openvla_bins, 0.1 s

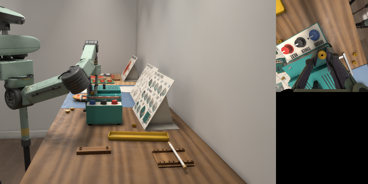R -256 -8 1496, -2 98 20, -94 -8 33, 24. Base. Camera 473, 2 -98 -20

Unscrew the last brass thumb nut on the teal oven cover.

128 128 128 128 128 128 42 128 128 128
